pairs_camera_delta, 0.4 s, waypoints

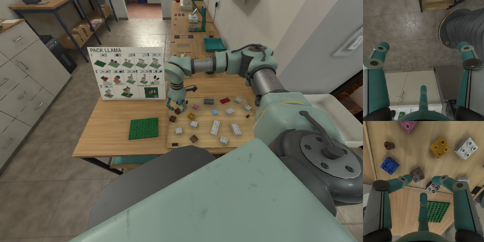R -20 -76 680, 0 56 83, -27 80 -54, 45, tips 0 -35 146, 24 14 146, -24 14 146. L -520 180 204, 0 56 83, 89 -38 25, 142, tips 0 82 147, 71 -41 147, -71 -41 147. Base. Head -27 56. Camera 1437, 0 -56 -83

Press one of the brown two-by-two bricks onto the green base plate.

R: position x=+2 y=+1 z=+6 rotation rx=+0.3 ry=-0.1 rz=+0.0 grip=+4 thumb thumb_x=+0 thumb_y=+3 thumb_z=+0 index index_x=+4 index_y=+2 index_z=+1 middle middle_x=-4 middle_y=+2 middle_z=+1 | L: position x=+0 y=+0 z=+0 rotation rx=+0.0 ry=+0.1 rz=+0.0 | base forward=+0 left=+0 turn_left=+0.0
